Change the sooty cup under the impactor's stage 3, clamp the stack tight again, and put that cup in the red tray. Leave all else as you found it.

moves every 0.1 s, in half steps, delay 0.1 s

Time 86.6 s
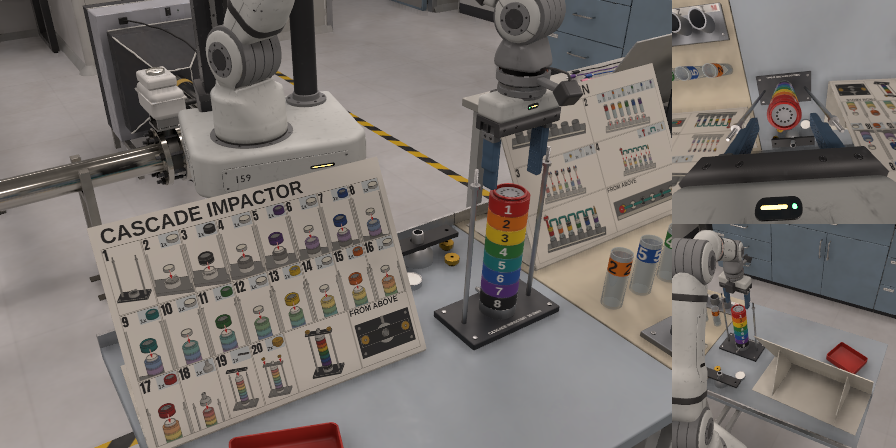C531 R559612464500600500413500451073e499509520

hold
hold
R500516502
R500534502
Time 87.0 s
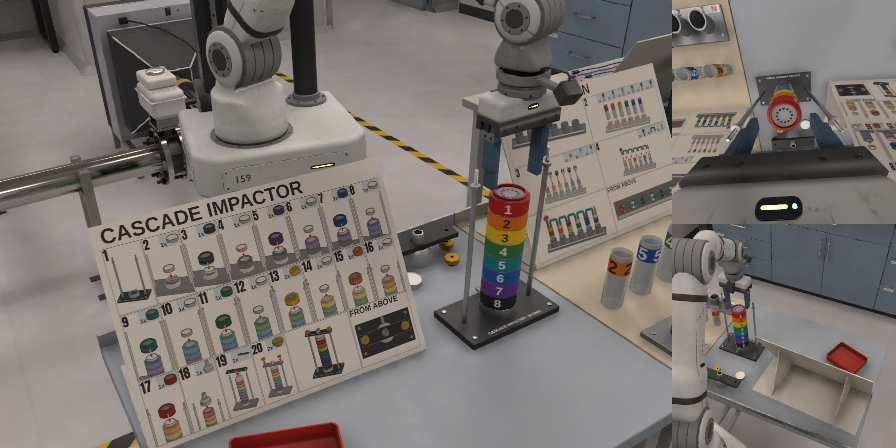C531 R559613464500600500413500451073e499509521

R500558500
R500570498
R500572500
R500564500
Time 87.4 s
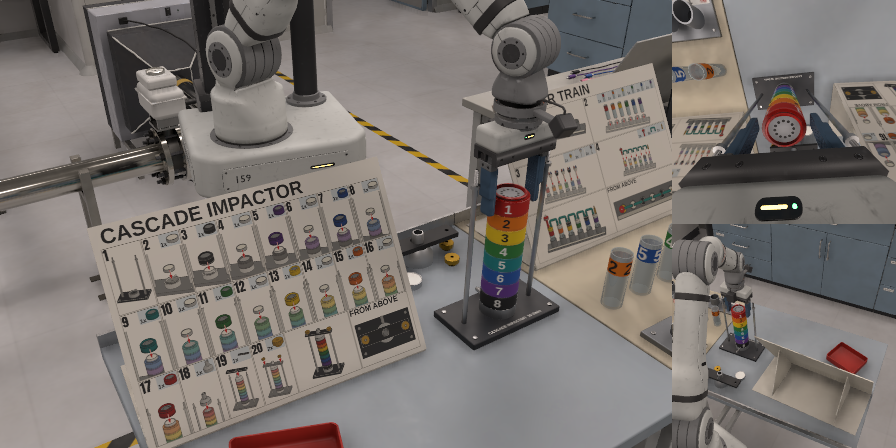C531 R559623464500600500413500451073e502513518

R500546500
R500530500
R500512500
hold
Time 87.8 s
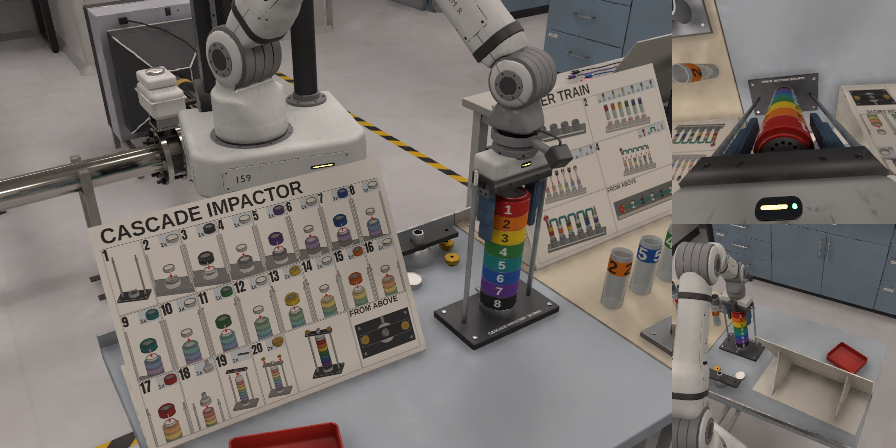C531 R559634464500600500413500451073e505517515

R500500500
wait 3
R500498500500500500460
R500498500500500500460
R500500500500500500460
R500500502500500500460
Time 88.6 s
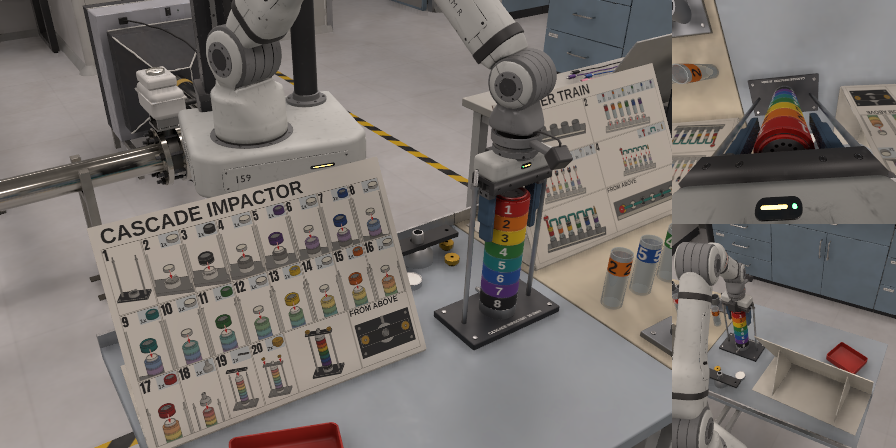C531 R559634464500600500413500451067e506517514

R500500502500500500460
R500500500500500500490
R500492500500500500490
R500480500500500500490
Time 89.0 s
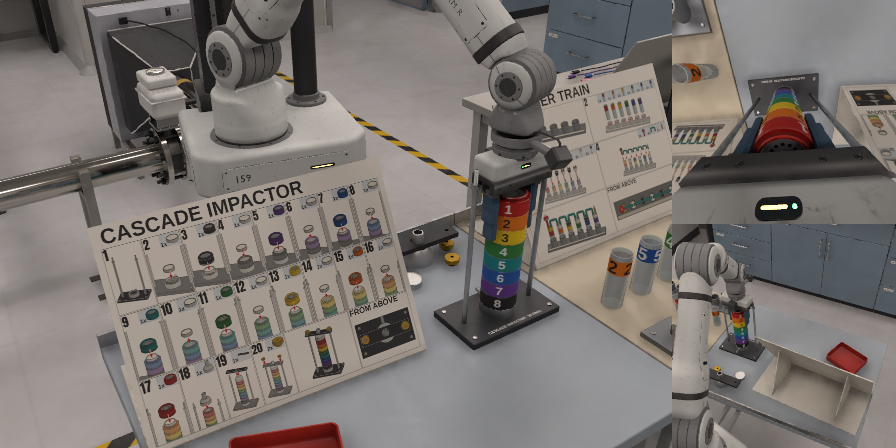C531 R559634464500600500413500451058e506517514

R495468507
R489462518
R477466541
R462480567
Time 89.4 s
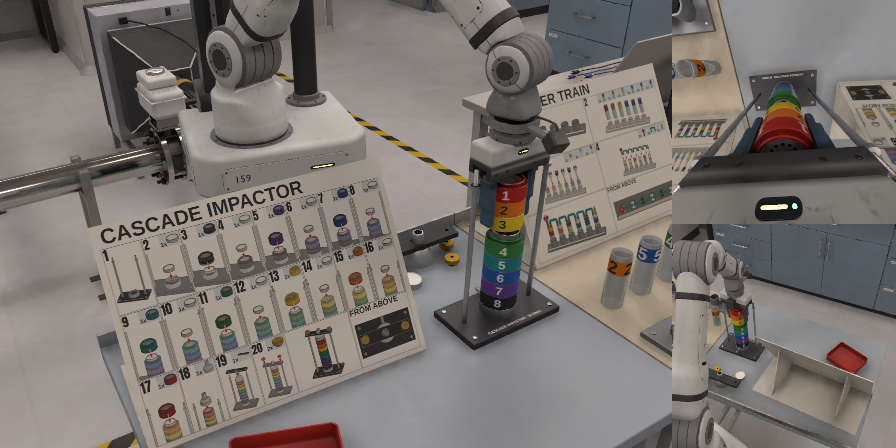C531 R558629467500600500413500451058e503514517

R457502588
R464524593
R488550581
R516576560
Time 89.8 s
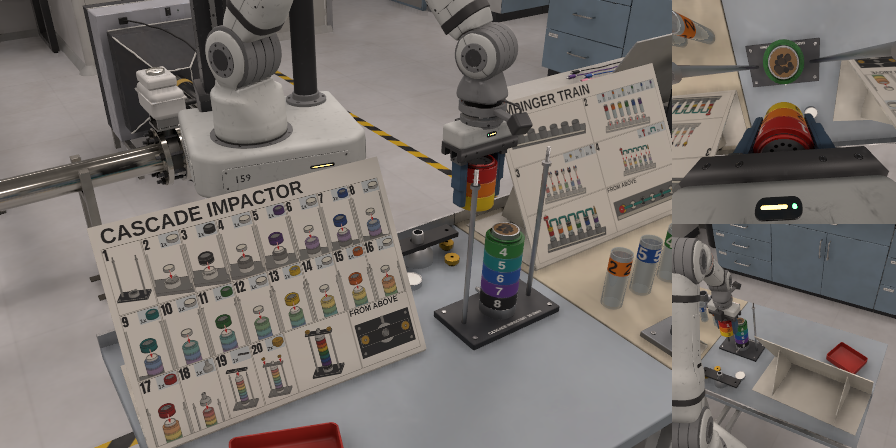C531 R550631485500600499413500451058e498506526

R536594541
R544602528
R539602521
R528602515
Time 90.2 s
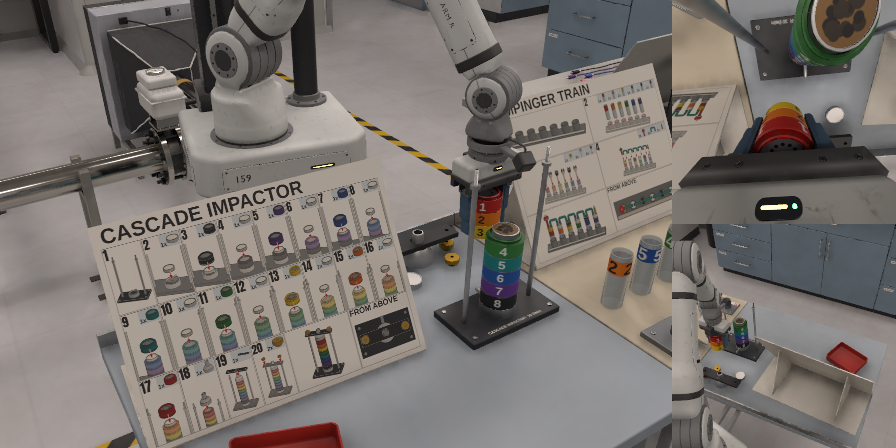C531 R557651493500600500413499451058e510515524

R517590507
R508568501
R502544500
R500528500
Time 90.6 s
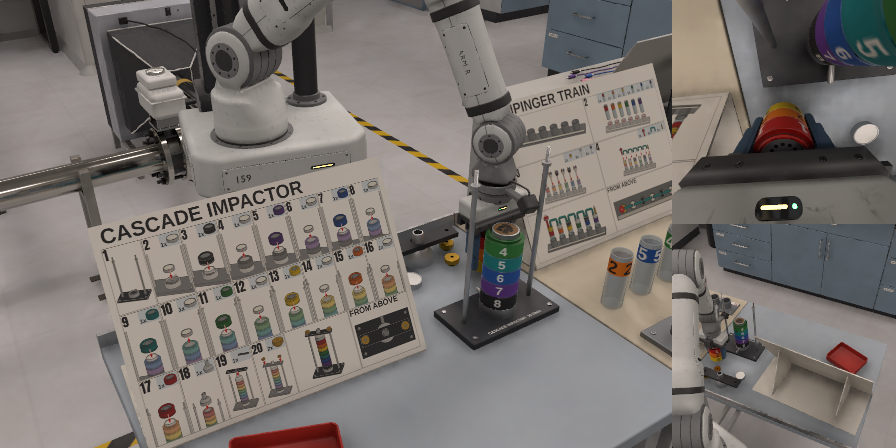C531 R560669494500600500413500451058e521527520

R500516500
R500506500
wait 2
R500504500500500500515
R500502500
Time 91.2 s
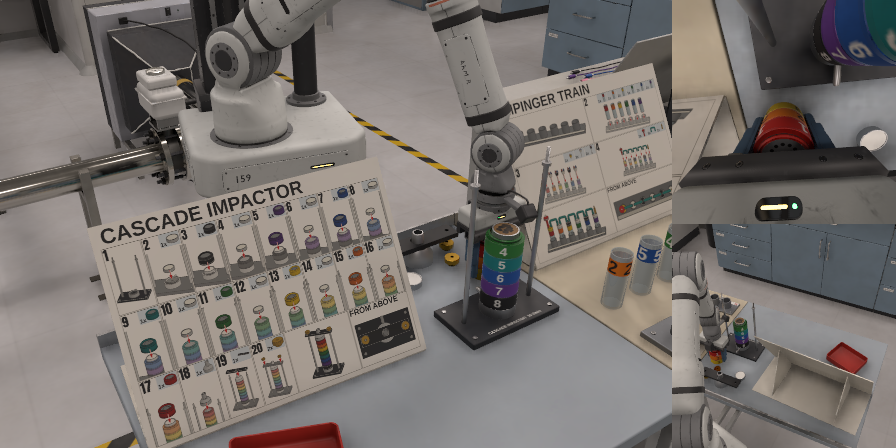C531 R560672494500600500413500451058e523530518

hold
hold
hold
hold
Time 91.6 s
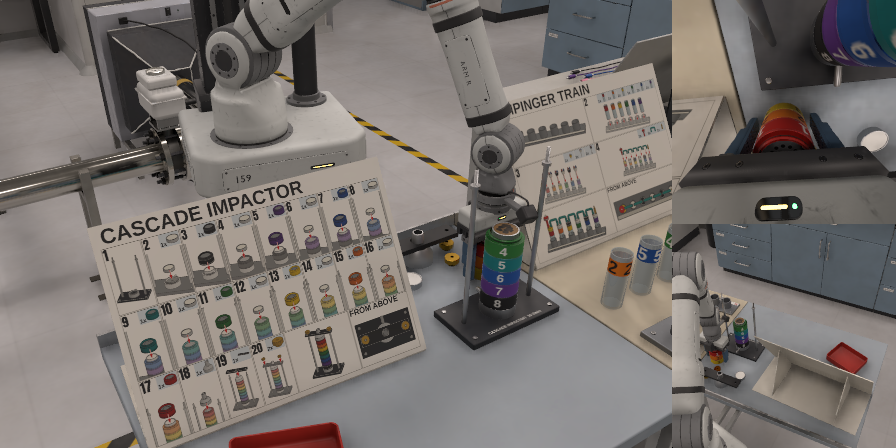C531 R561672494500600500413500451073e523531518

hold
R500498500
R500486500
R500468500
R500438500
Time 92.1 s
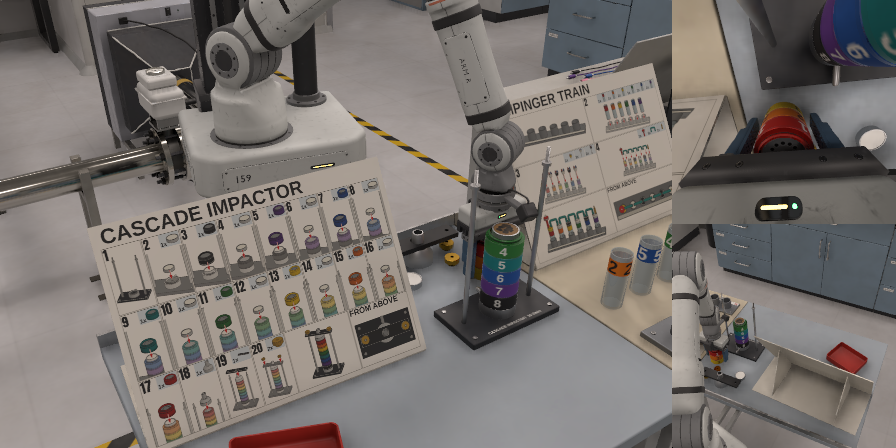C531 R561671494500600500413500451073e523530519

R498408502
R494386499
R483376493
R468380484
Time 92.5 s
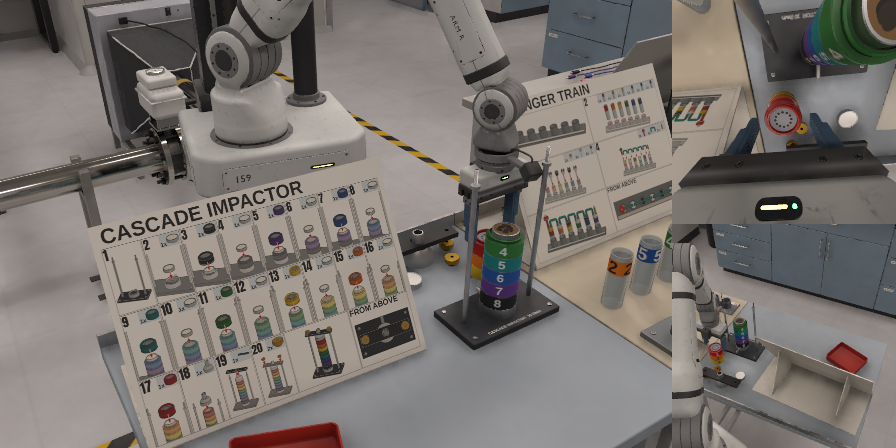C531 R560650494500600500413500451073e514518524

R450388473
R451406453
R473426431
R507452410
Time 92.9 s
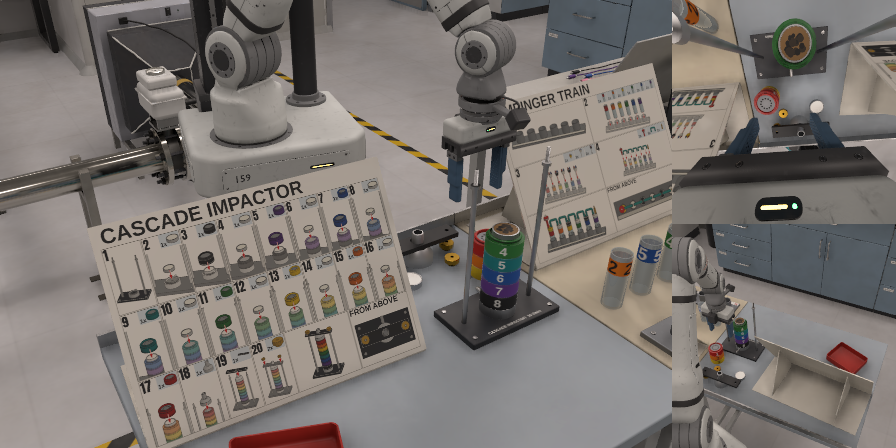C531 R552630489500600500413500451073e499505528

R535476401
R542492410
R536498433
R523500463
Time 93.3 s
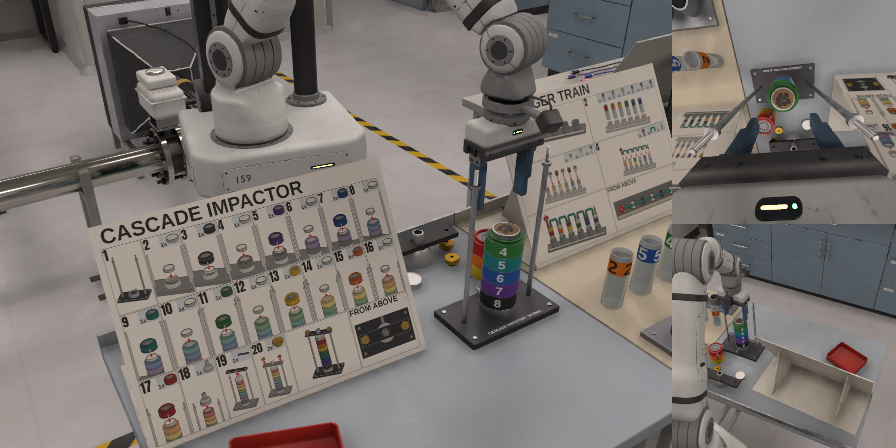C531 R557623468500600500413500451073e500510520

R511500486
hold
hold
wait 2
R498512502500500500482
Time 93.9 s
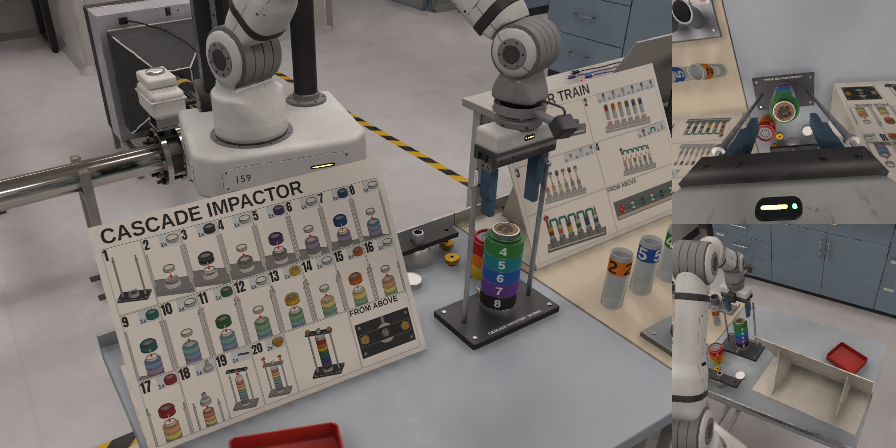C531 R559623464500600500413500451073e502513518

R497528504
R498540502
R500544500
R500536500
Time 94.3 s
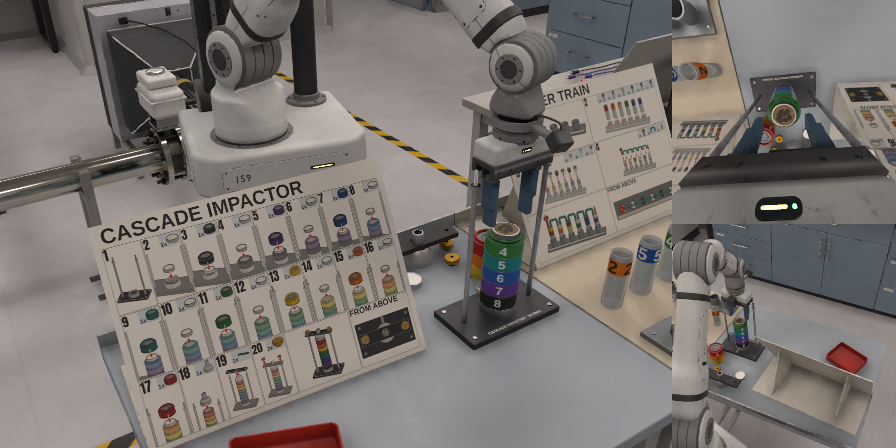C531 R559628465500600500413500451059e504514516

R500526500
hold
hold
hold
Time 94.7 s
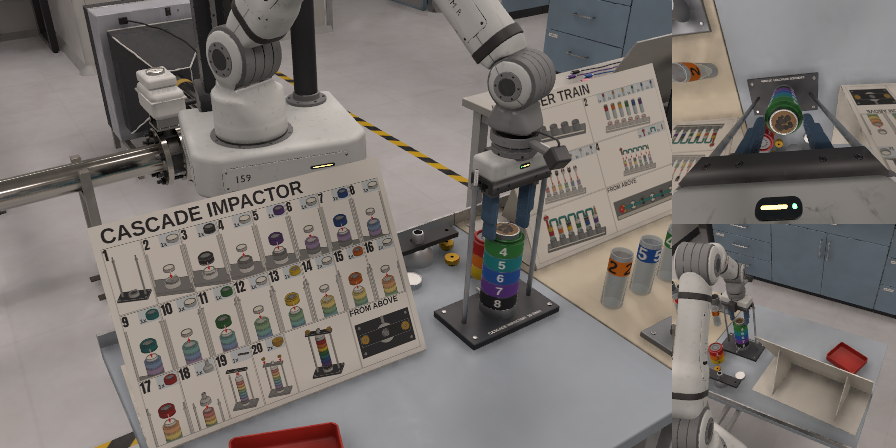C531 R559634465500600500413500451055e505517515

hold
hold
R500500500500500500479
hold
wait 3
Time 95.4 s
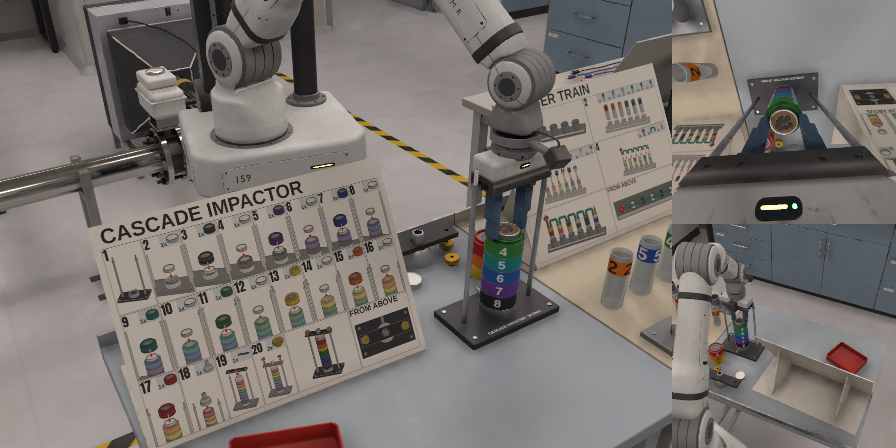C531 R559634465500600500413500451043e505517515

hold
R500492502500500500494
R500478502
R491472517
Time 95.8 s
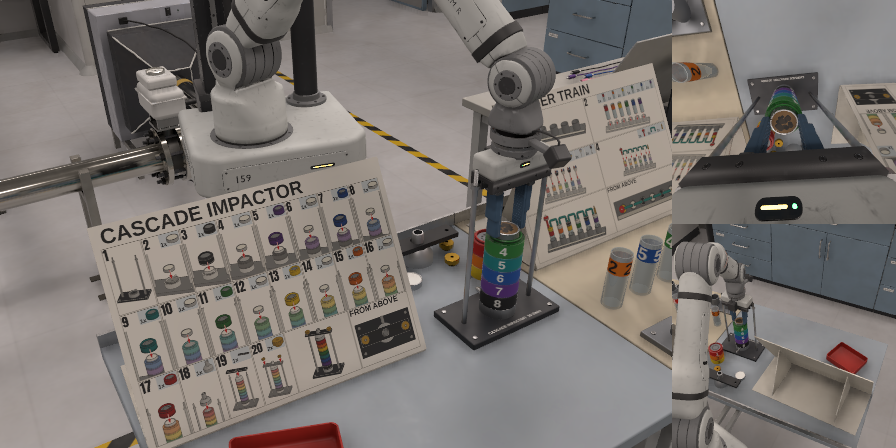C531 R559633465500600500413500451039e505517515

R477474541
R458488566
R445504584
R442530577
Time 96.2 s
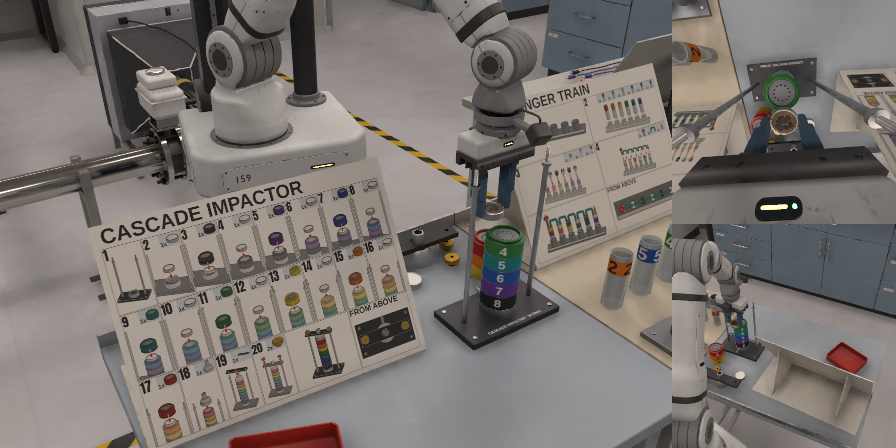C531 R554629472500600500413500451039e501510520

R450556552
R462584518
R473606489
R481614479
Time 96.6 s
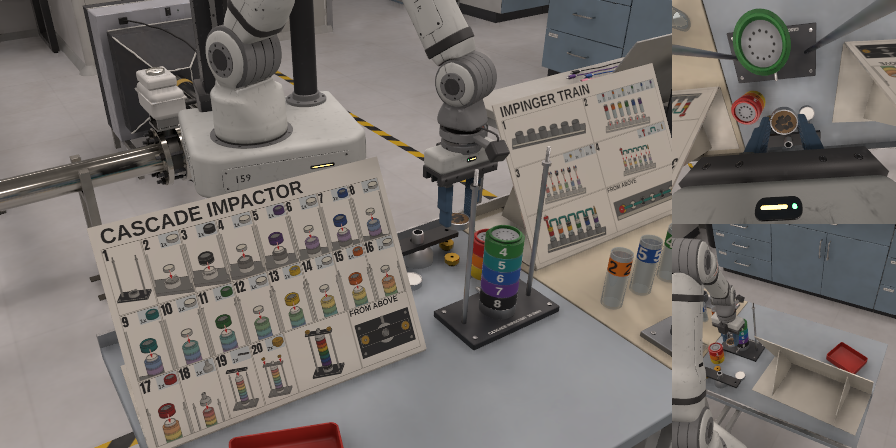C531 R543643484500600500413500451039e500509523

R487614480
R492600488
R497576495
R500552498
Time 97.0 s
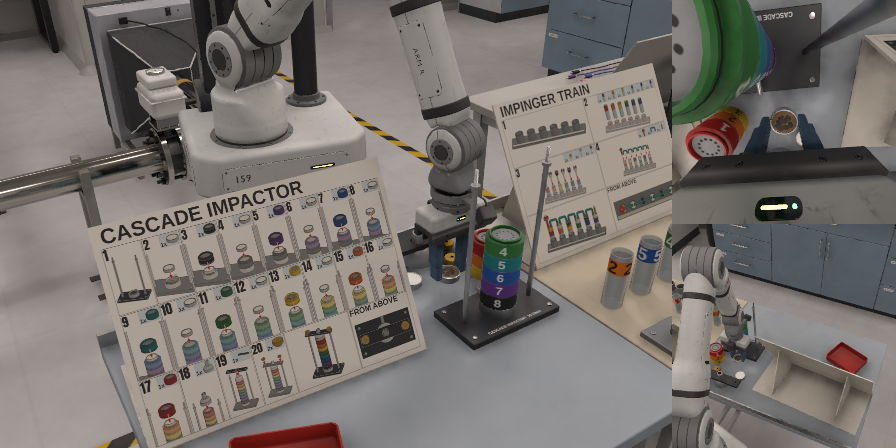C531 R541663480500600500413500451039e509522511

R500534500
R500520500
R500508500
hold
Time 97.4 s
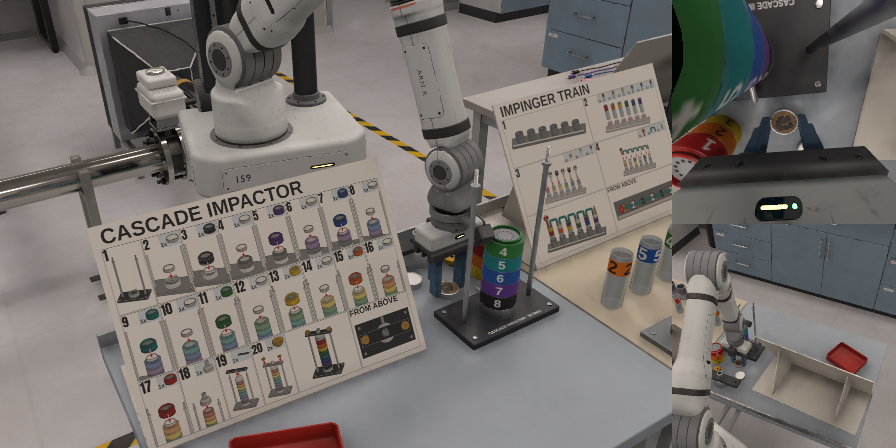C531 R541672480500600500413500451039e512528507

hold
R500504500500500500516
R500502500
hold
hold
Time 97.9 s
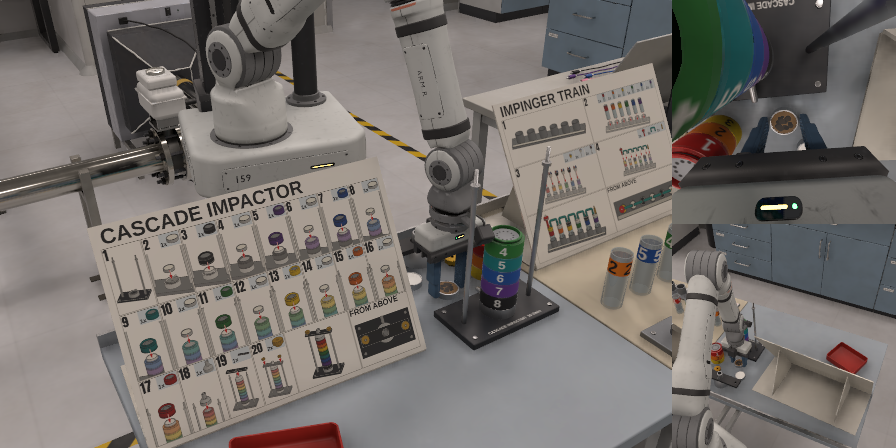C531 R541672480500600500413500451044e512528507

hold
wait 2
R500498500
R500490500
R498478502
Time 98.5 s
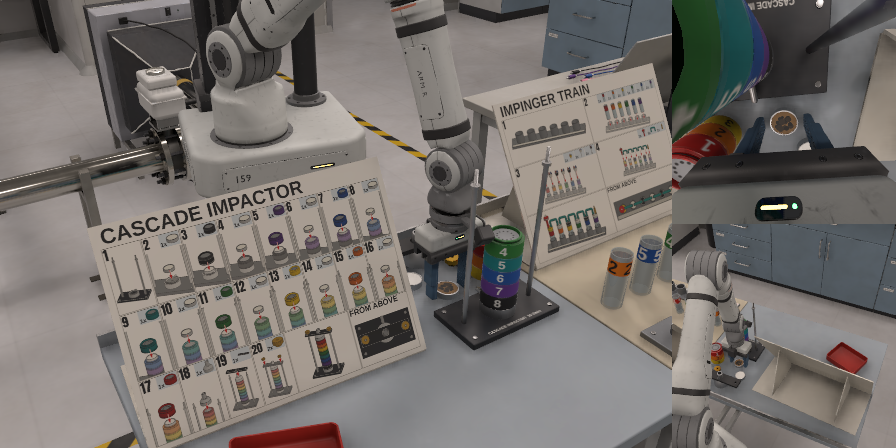C531 R541672480500600500413500451055e513528507

R487470506
R469470515
R451478524
R436492532
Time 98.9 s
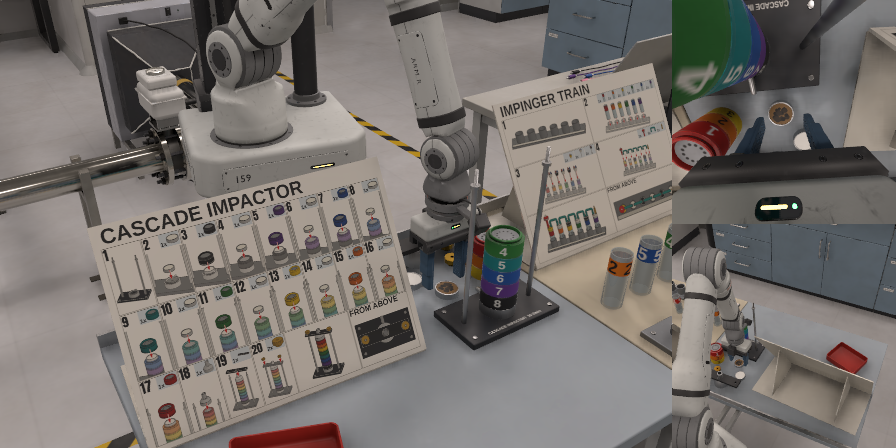C531 R538667481500600500413500451055e509523510

R440504528
R458514519
R478514510
R491508505
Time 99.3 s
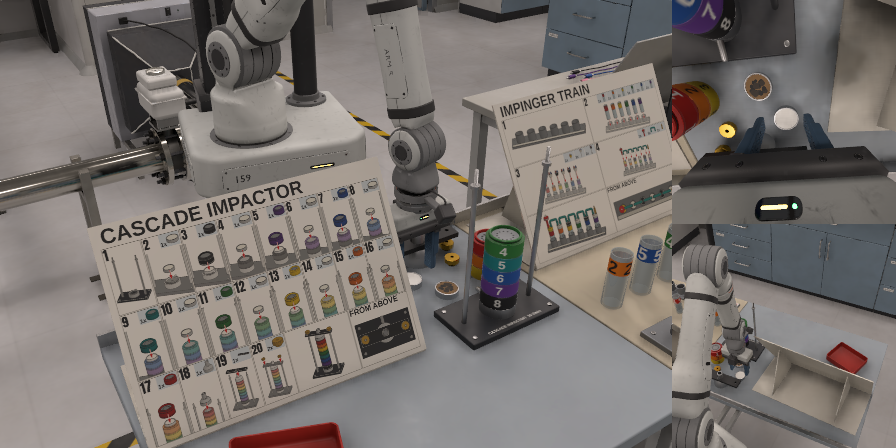C531 R528666487500600500413500451055e505520510

hold
hold
hold
hold
R502508500
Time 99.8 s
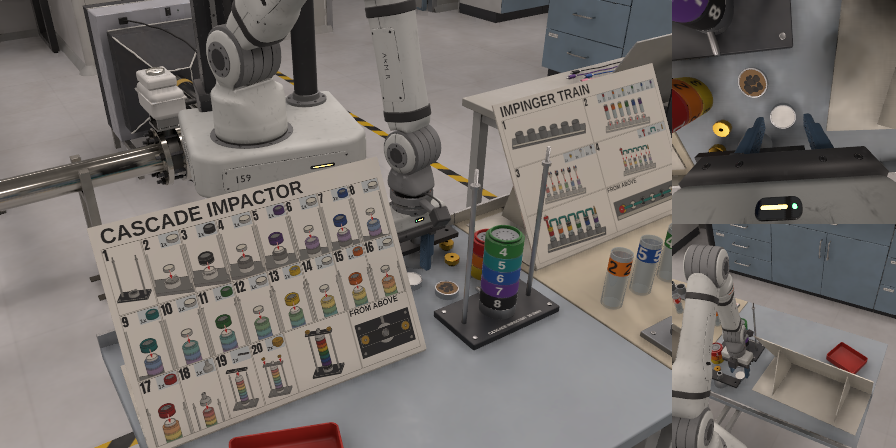C531 R526668488500600500413500451055e505520509

R502516500
R502518500
R502516500
hold
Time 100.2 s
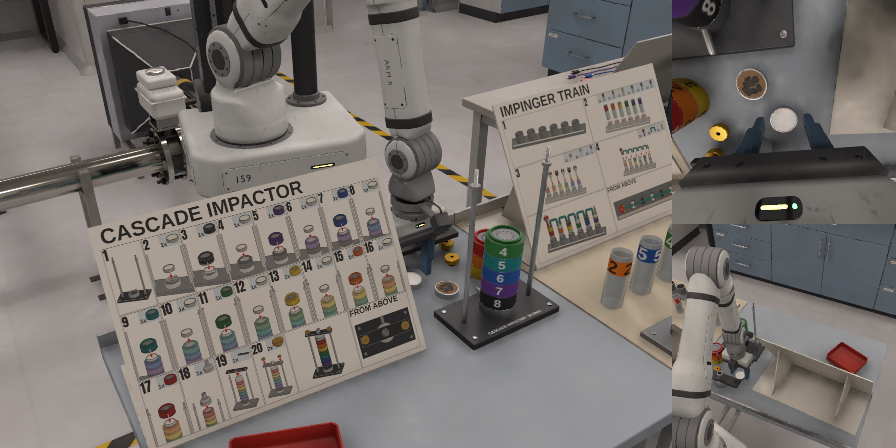C531 R526670488500600500413500451055e507522508

hold
hold
hold
R500500500
hold
hold
R500500500500500500479
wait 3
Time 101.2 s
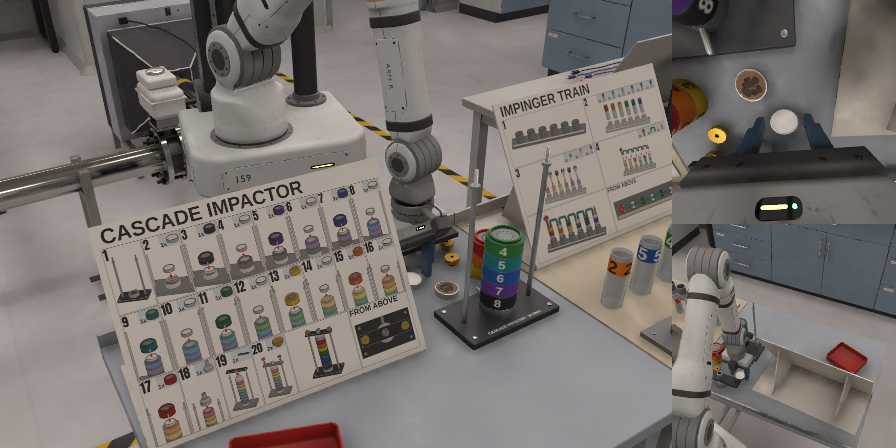C531 R526671488500600500413500451055e507523508

hold
hold
R500492500
R500476500500500500494
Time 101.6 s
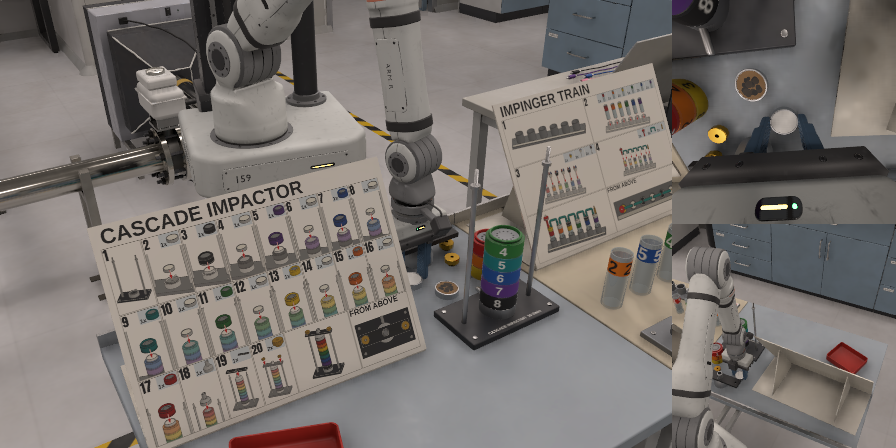C531 R526671488500600500413500451039e507523508

R504454501
R512430502
R528408505
R543394507
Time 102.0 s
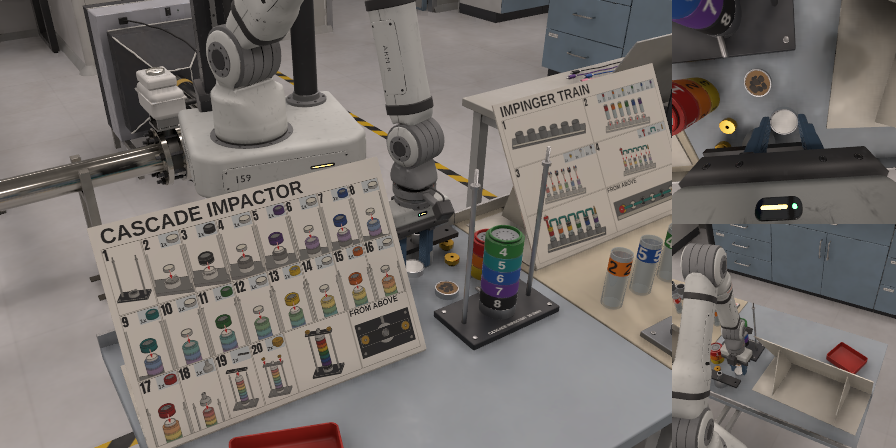C531 R527663488500600500413500451039e503517512

R558392504
R570396496
R577410475
R578432446
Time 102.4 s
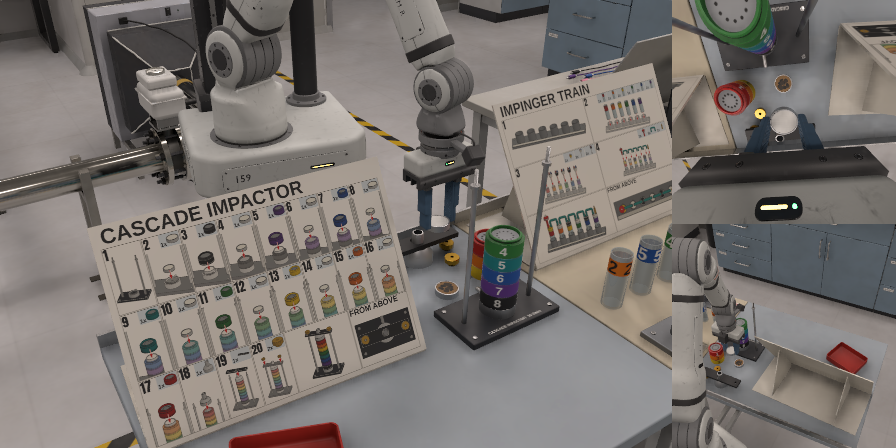C531 R537643488500600500413500451039e497506524

R574460421
R564484410
R550496419
R534500441
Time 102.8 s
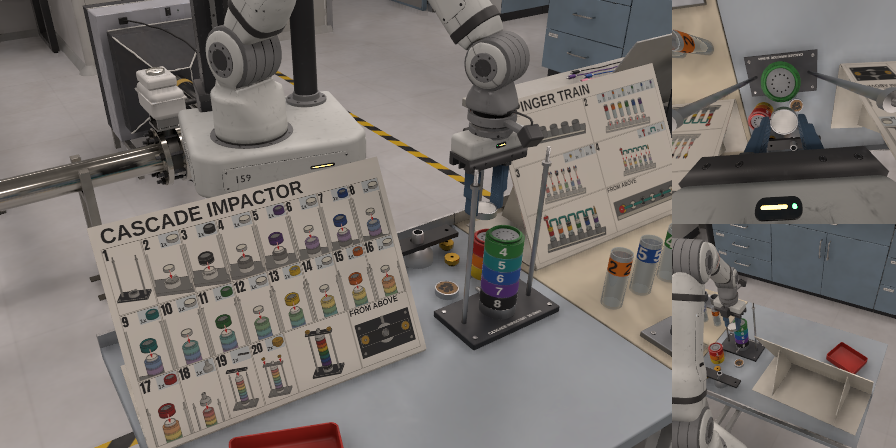C531 R554631473499600500413500451039e501511520

R518500467
R506500487
hold
hold
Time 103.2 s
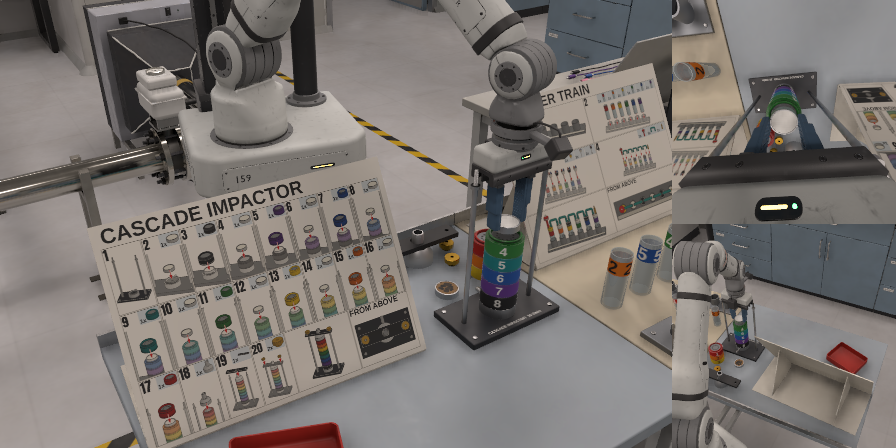C531 R559631465500600500413500451039e504515516

R500506500
R500514500
R500518500
R500514500
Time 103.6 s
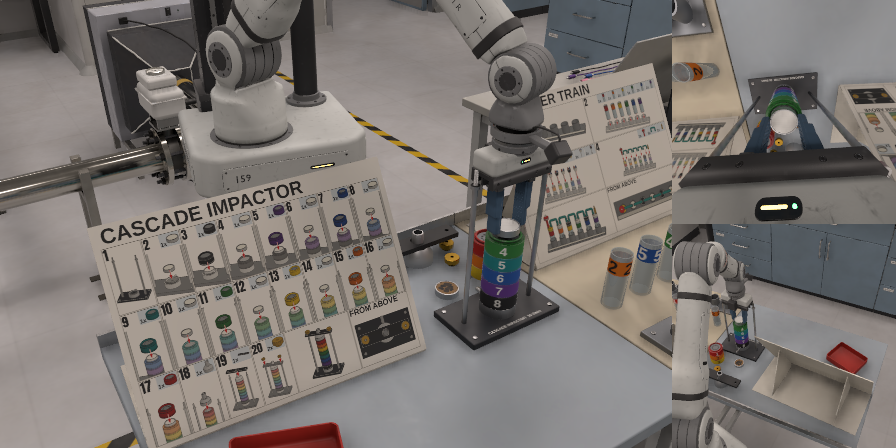C531 R559633465500600500413500451039e505516515

hold
R500502500
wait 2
R500500500500500500534
hold
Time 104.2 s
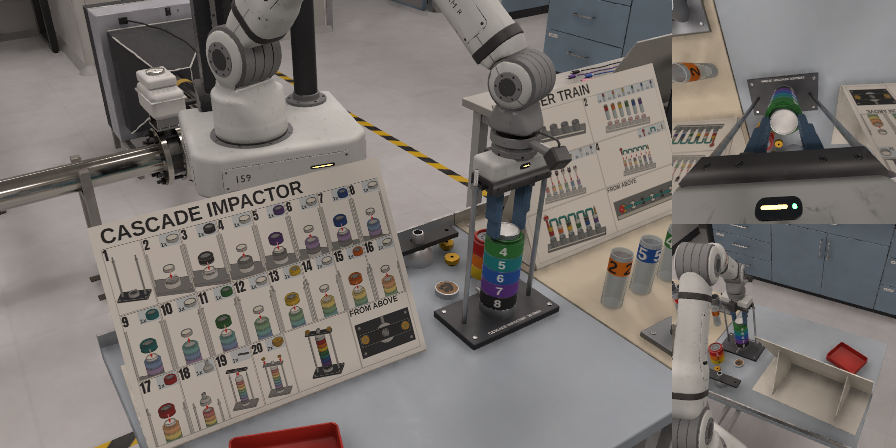C531 R559634465500600500413500451039e505517514

hold
hold
hold
hold
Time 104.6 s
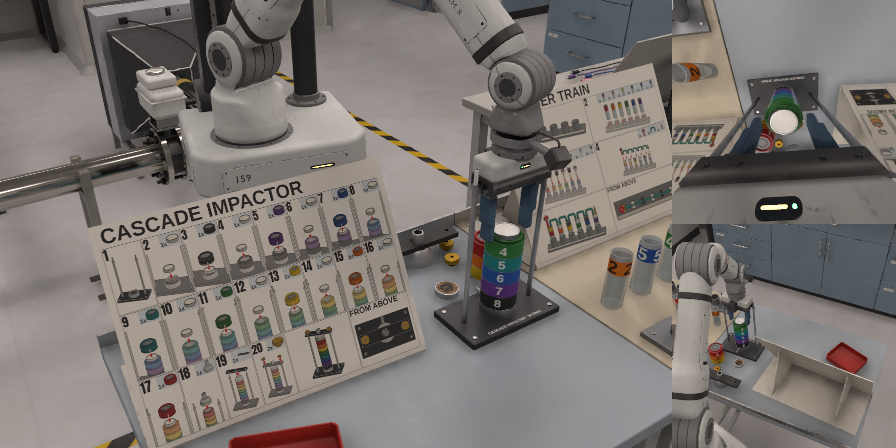C531 R559634465500600500413500451069e506517514

hold
R500498502
R500496502
R500482502
R495470507
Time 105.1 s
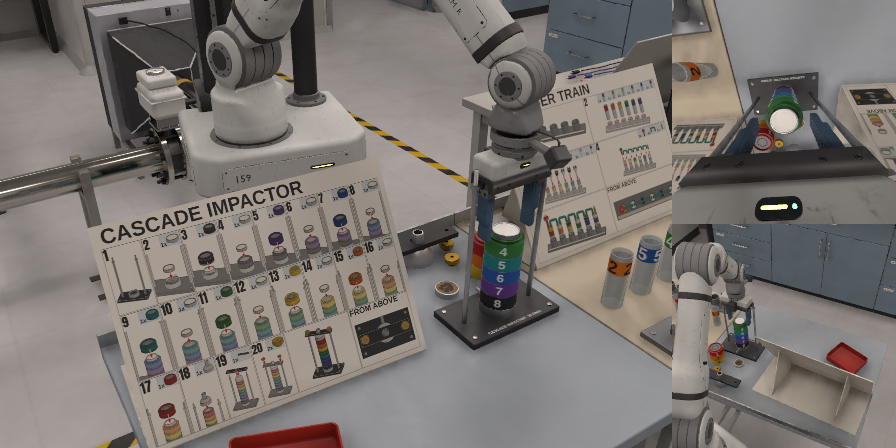C531 R559634465500600500413500451073e505517515

R480470531
R465480561
R461496587
R465514599
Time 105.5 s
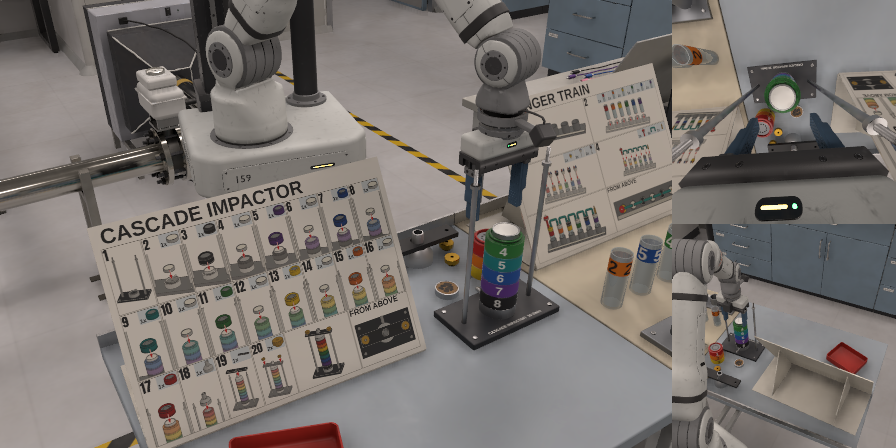C531 R554629473500600500413500451073e501511520

R494538594
R525556577
R545576554
R545584534
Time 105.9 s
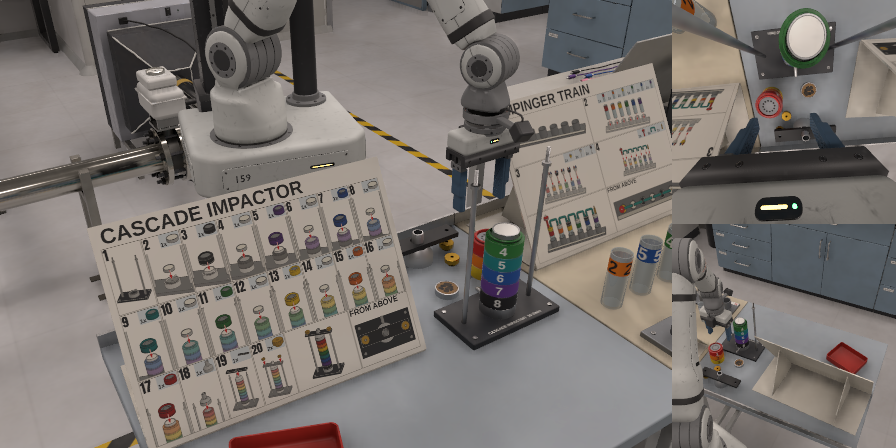C531 R555638491500600499413499451073e502508527

R530572517
R513552506
R504526503
hold
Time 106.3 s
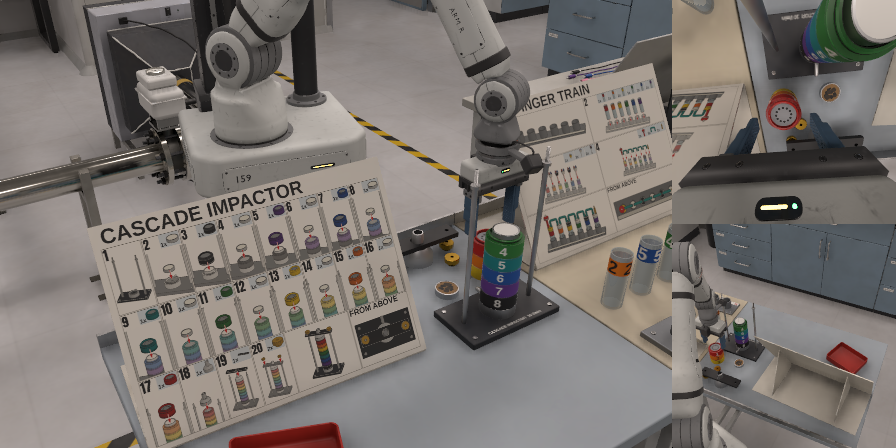C531 R560651495499600500413499451073e513517525

R500500500
hold
hold
R500514500
R500532500
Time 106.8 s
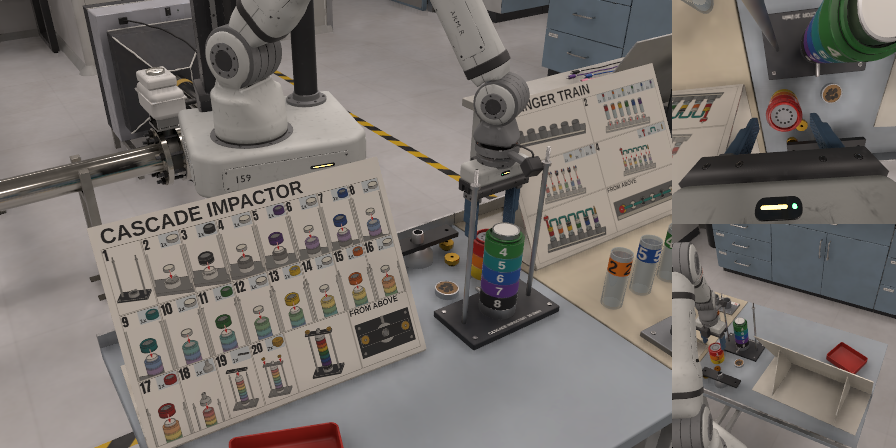C531 R560652495500600500413500451073e514517525

R500554498
R500564498
R500566500
R500558500
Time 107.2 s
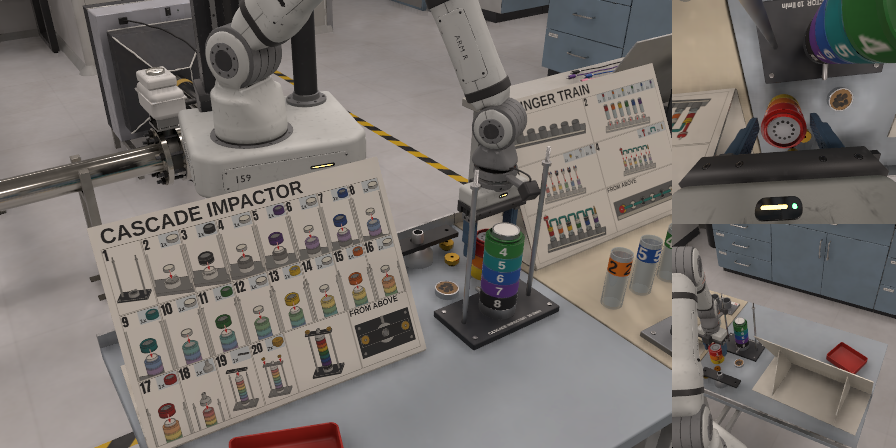C531 R560662495500600500413500451073e519523521

R500542500
R500526500
R500512500
hold
